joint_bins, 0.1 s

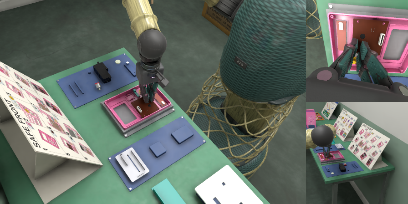R joints 123 39 62 122 -70 -73 -2, 594 -91 41, -1 0 -100, 97 -24 -1, 9. Torso joints 443. Camera 1017 394 799, -43 -46 -78, -79 60 8

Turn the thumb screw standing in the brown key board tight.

132 126 123 127 131 131 167 15 128
